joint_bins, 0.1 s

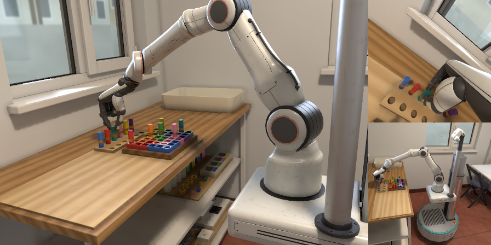R joints 14 28 89 18 30 -43, 775 -116 81, 6 0 -100, 100 4 6, 3, tips 22 48 176, 23 83 177, 9 62 99, -14 57 89, -30 56 80. Torso joints 355. Base. Camera -63 840 426, 46 -85 -27, -89 -46 -5

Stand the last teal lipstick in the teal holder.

128 127 127 126 130 129 0 128 128 128 128 128 128 128 128 127 128 128 127 128 128 127 128 128 128 128
